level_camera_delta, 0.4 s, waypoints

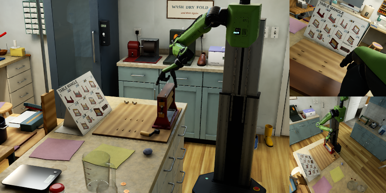R 129 653 2031, -10 97 -21, -97 -4 26, 71, tips 15 -12 123, 15 106 123, 6 43 78, -10 40 66. Base. Camera 889, 0 34 94, 100 1 0

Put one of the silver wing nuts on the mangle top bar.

R488496492495505502490t500511502i499488502m500501496r500500499 B500500500
